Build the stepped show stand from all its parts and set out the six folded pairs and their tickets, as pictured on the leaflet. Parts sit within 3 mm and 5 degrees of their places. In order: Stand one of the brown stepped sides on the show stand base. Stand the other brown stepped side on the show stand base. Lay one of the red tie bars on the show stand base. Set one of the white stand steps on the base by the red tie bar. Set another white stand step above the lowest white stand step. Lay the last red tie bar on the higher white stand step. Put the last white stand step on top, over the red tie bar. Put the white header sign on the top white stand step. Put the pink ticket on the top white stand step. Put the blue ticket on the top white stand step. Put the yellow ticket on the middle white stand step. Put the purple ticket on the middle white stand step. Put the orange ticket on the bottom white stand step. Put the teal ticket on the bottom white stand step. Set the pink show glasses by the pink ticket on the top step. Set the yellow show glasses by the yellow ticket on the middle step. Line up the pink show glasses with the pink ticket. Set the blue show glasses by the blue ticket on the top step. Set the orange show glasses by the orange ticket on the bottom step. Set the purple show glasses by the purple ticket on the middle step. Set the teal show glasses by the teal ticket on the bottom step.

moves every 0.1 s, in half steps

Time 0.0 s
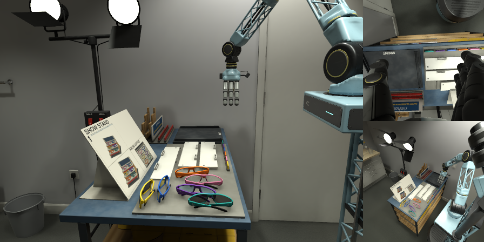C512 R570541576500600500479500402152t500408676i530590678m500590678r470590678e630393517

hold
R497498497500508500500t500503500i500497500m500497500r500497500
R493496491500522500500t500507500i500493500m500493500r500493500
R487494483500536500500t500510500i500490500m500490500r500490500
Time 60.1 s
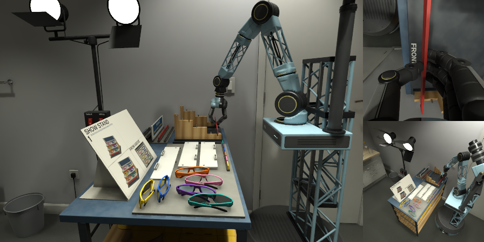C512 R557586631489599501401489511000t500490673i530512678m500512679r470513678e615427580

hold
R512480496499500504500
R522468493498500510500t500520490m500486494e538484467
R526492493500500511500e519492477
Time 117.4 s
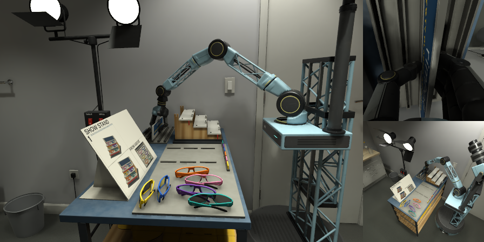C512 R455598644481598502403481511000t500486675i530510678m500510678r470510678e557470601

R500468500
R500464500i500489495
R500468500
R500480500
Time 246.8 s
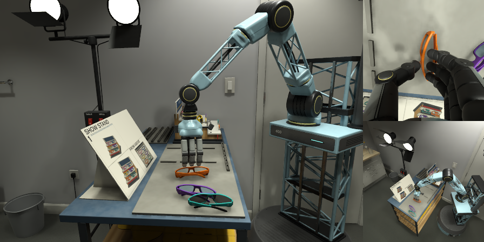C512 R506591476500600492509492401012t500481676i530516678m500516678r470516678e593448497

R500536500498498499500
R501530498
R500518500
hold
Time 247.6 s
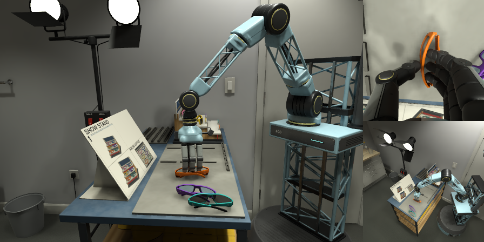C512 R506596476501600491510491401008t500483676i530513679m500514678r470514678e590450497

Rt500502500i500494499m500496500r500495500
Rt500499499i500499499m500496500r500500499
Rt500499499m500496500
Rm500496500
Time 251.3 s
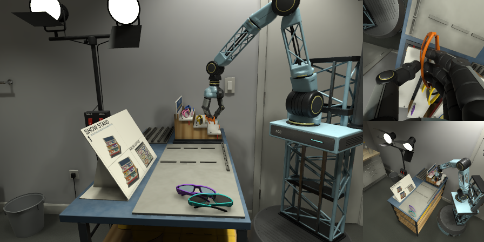C512 R545565591494600499401494487003t500483676i530511678m500509677r470512678e621425534

R531506590503534499500
R527516578503528499500e456516505
R522524563503522499500e450518503
R513532545503514499500e453518506
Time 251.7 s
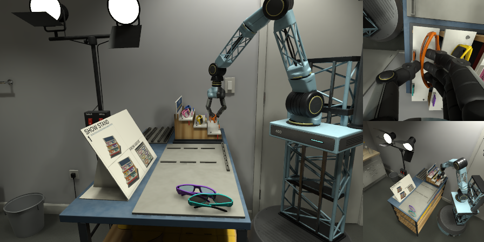C512 R551568608495600501401495509003t500483676i530511678m500509677r470512678e612428536

R510536531500508500500
R505524515500504500500
hold
hold
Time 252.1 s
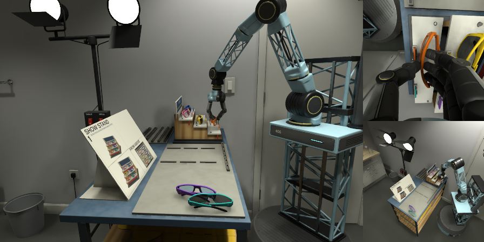C512 R553573612495600501401495513003t500483676i530511678m500509677r470512678e607431538

hold
R498514499502500501500
R496526499
R496530499
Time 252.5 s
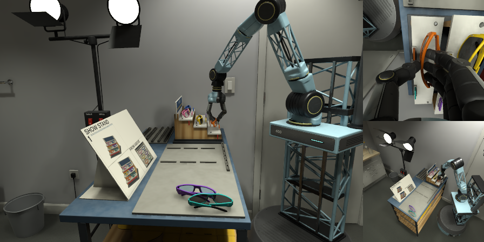C512 R552576612495600502401495513003t500483676i530511678m500509677r470512678e605432538

R498528499
R499524497499500502500
R499520497
hold
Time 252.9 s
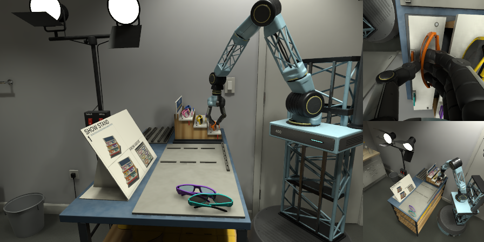C512 R552581612494600502401494513003t500483676i530511678m500509677r470512678e601433539

R500502500
hold
hold
R500500500t500503499i500498499m500499500r500498499
Rt500501500i500499500m500499500r500499500
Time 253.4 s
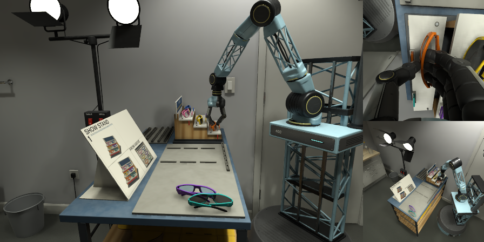C512 R552582612494600502401494513003t500483676i530511678m500509677r470512678e601433539

Rt500499500i500501500m500501500r500501500
hold
Rt500499500i500501500m500502500r500501500
Rt500499500i500501500m500502500r500502500
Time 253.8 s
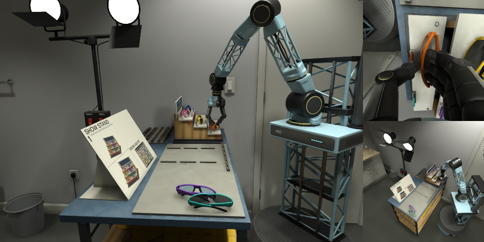C512 R552582612494600502401494513006t500481676i530513678m500511677r470514678e601433539

Rt500498500i500501500
hold
hold
hold
R500494500
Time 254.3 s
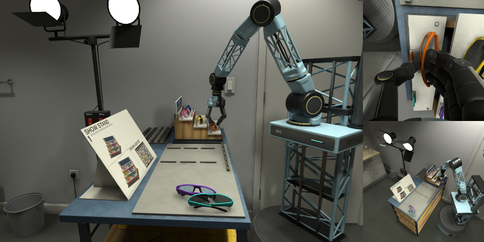C512 R552582612494600502401494513008t500480676i530513678m500512677r470515678e601433539

R500480500
R501466498t500500499i500503500m500503500r500501500
R503454499t500501500m500504501
R499452485500498500500t500502500e538484482
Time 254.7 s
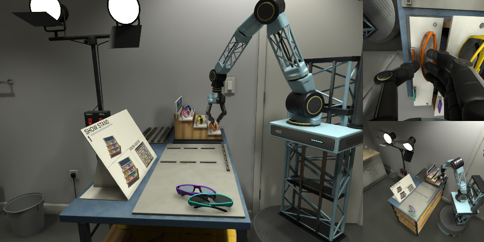C512 R552575612494600502401494513010t500480676i530515678m500514678r470516678e606431538

R492456459500492500500
R483472425501484498500m500502500
R477490400500478500500
R472504385500474500500
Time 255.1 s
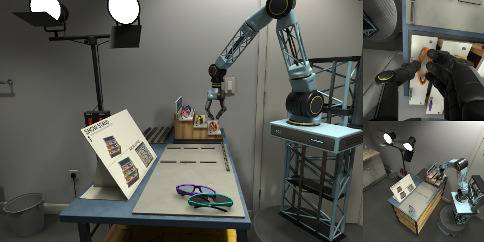C512 R549569597494600501400494502011t500481676i530516678m500516678r470516678e617427533

R469508380498474499500
R469510382498474499500
R471512383499474502500
R471512381499472502500
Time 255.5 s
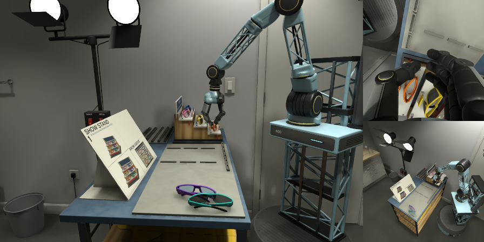C512 R542571571494600500402494482012t500481676i530516678m500517678r470516678e623426528

R471510383497472501500e501504468
R471510383498474499500
R471512381498474499500
R471512383497472501500
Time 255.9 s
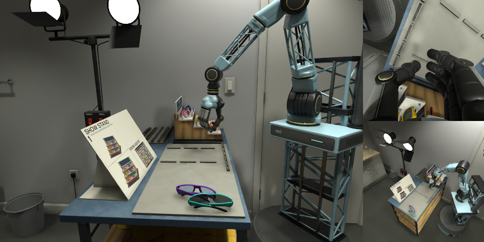C512 R536573544494600499408494462012t500481676i530516678m500517678r470516678e622427520

R468512384497472501500
R471512383497474501500
R471512381497474501500
R471510383497472501500e485520454
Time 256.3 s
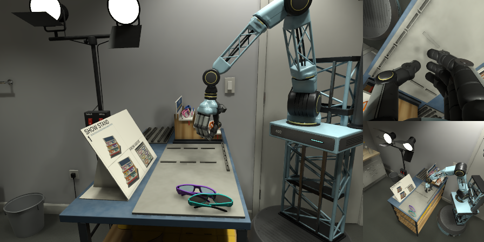C512 R529576518494600497417494444012t500482676i530516678m500517678r470516678e619430512

R468512384497472501500
R469512382497474501500
R470510385497474501500
R471510383497472501500
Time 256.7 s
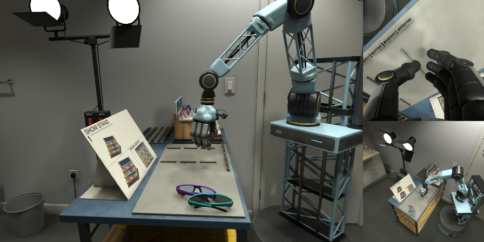C512 R523578492495600495431493428012t500482676i530516678m500517678r470516678e615435501

R469512382497472501500
R469512382497474501500
R470512385497474501500e475536446
R470514385497474501500
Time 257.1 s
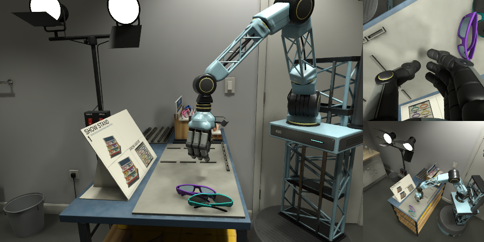C512 R516581466496600494447493415012t500482676i530516678m500517678r470516678e610442489

R472518385498474499500
R473518400497478501500
R477518417497482501500
R483518436497486501500
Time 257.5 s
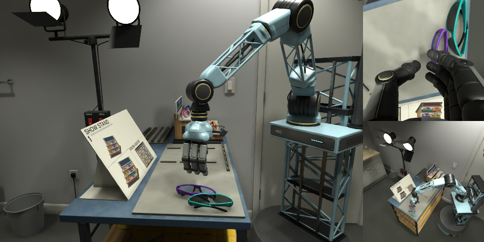C512 R511585443497600493463492408012t500482676i530516678m500517678r470516678e604451480

R485524454499490502500
R491520471497494501500
R498510489
R500500500
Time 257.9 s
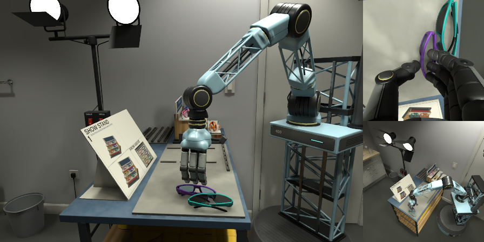C512 R509589436497600492467492406012t500482676i530516678m500517678r470516678e600456476

R500498500500500500500
R500500500
hold
hold
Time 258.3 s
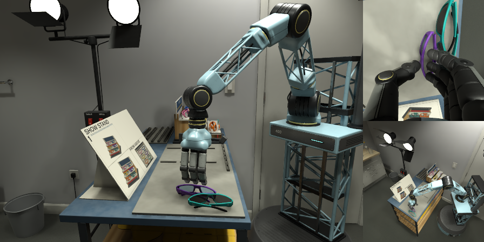C512 R509589436497600492468492406012t500482676i530516678m500517678r470516678e600456476

R500514500
R500530500
R499536502499498502500
R501532503
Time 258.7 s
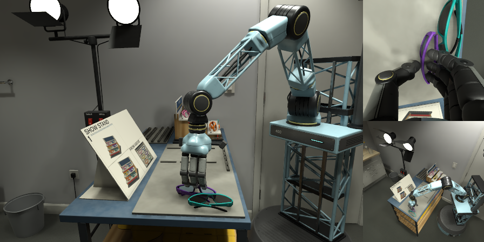C512 R509594436497600492468492406012t500482676i530516678m500517678r470516678e599457475

R501518503
hold
hold
R500498500t500501500i500497500m500498500r500498500
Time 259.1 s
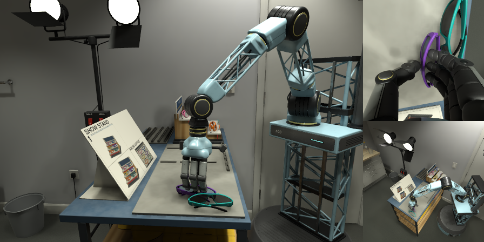C512 R509596437496600492468491406012t500482676i530516678m500517678r470516678e598458475

Rt500505500i500494500m500495500r500495500
Rm500495500r500495500
Rt500499500i500497500m500495500r500494500
Rt500499500i500499499m500495500r500500499
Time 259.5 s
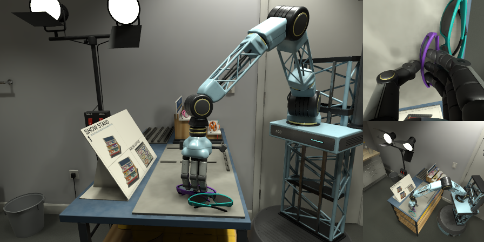C512 R509596437496600492468491406006t500482677i530513679m500511678r470512679e598458475

Rt500502499i500497499m500498500r500498499
Rt500506498i500497499m500499499r500498499
Rt500509497i500496499m500499499r500496499
R500496500t500510496i500495498m500498498r500495498
R500482500e509496499
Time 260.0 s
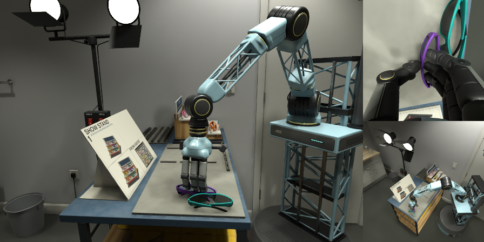C512 R509596436497600492468491406003t500483676i530512679m500510678r470513678e598458475

R500466500e514488503
R500458500e514484507
R500462500
R500480500
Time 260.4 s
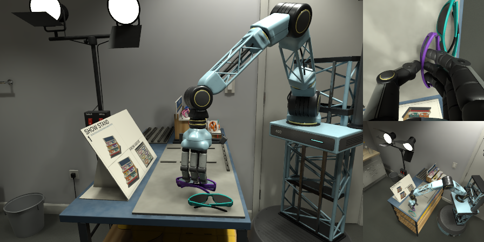C512 R509588437496600492468491406002t500484676i530512678m500510677r470512678e601455476

hold
R500500500
hold
R501496503
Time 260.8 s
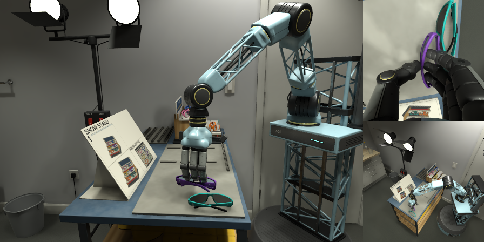C512 R509587436496600492468491406003t500484676i530512678m500510677r470512678e601455477

R503478516500502500500
R504460536500504500500
R509450567500510500500
R512454596501516498500
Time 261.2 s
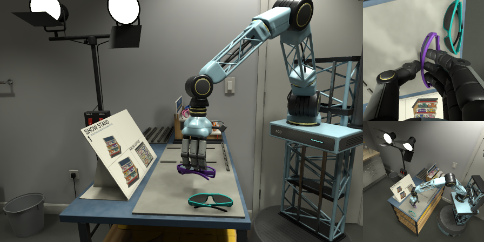C512 R510579447496600492463491407003t500484676i530512678m500510677r470512678e605449482

R514460612501520498500
R514468618501522498500e528460551
R515476621501522498500e526466546
R515480623503522499500
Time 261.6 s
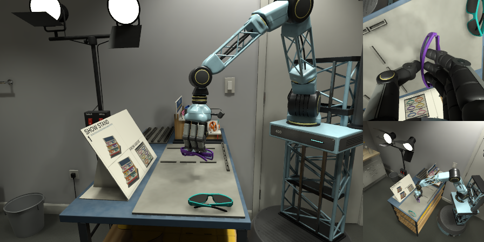C512 R514573473495600492448491415003t500484676i530512678m500510677r470512678e610440494

R515480623503522499500
R515482623503524499500
R515482623503524499500
R515482621503522499500
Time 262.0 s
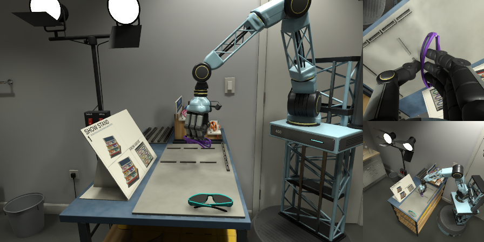C512 R517569500494600494434492425003t500484676i530512678m500510677r470512678e614434506

R515482623503522499500
R515484623501522498500e514484537
R515484621501524498500e511488534
R515482621503524499500e510488536
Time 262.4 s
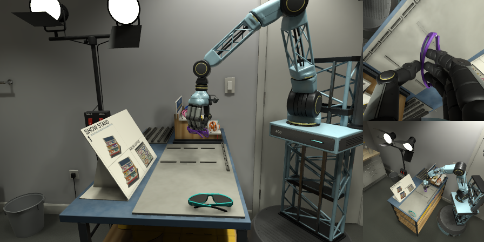C512 R520565527494600495422492438003t500484676i530512678m500510677r470512678e617430515

R517482621503522499500e507490534
R515482623503522499500e504492531
R515482623502522501500e498494529
R515484621502522501500e494496528
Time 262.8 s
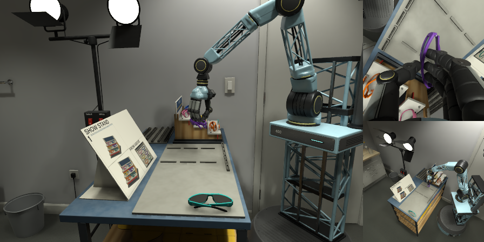C512 R524561554493600496413492452002t500484676i530512678m500510677r470512678e618428523

R515484621503524499500e488500526
R515484623501524498500e485504524
R515482621501522498500
R515482623503522499500
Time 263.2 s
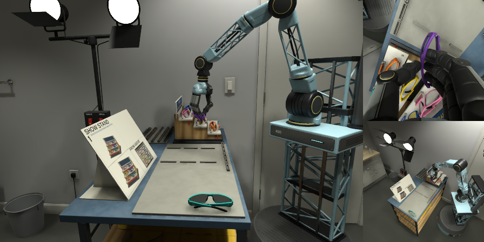C512 R527557581494600498406493468002t500484676i530512678m500510677r470512678e615428529

R513484622503522499500
R514484620503522499500
R515482621503524499500
R515482621502524501500e454518528
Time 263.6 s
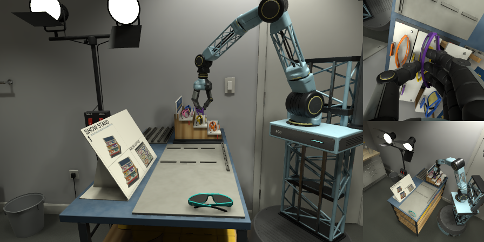C512 R530554608494600499401494485002t500484676i530512678m500510677r470512678e608430535

R515486623500522500500e448522532
R515490623501522498500e445526540
R517496623503522499500e445530546
R517506617502520501500e445532550
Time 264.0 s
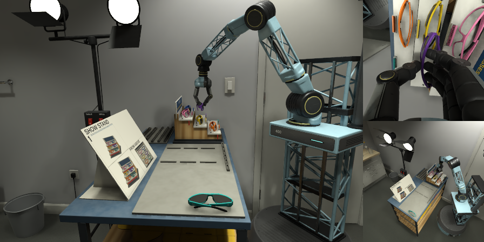C512 R534552635495600500400495502002t500484676i530512678m500510677r470512678e596436544

R513520605502518501500
R510532589502516501500
R508540560502510501500
R505540534502504501500
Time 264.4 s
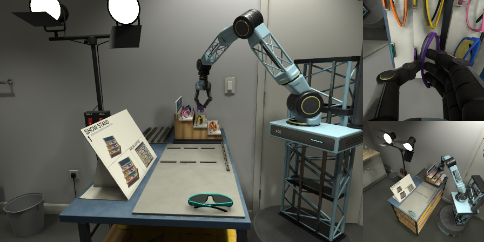C512 R536559652495600501401495511002t500484676i530512678m500510677r470512678e585444555

R503524514
R501508503
R501500498500500500500
hold
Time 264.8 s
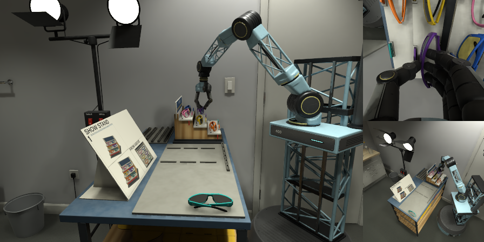C512 R536562653495600501401495512002t500484676i530512678m500510677r470512678e583445557

hold
R496512499
R494526498502500501500
R494534498
